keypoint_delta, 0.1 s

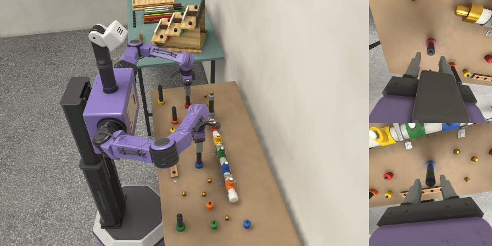R 20 1195 1095, 0 100 -1, 13 -1 -99, 48. L -32 1220 1554, 0 100 0, 13 0 -99, 48. Base. Camera 2146, -3 69 72, 100 4 0

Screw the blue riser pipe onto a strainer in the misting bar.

R500514500500500500500500500 L500500500 B500500500
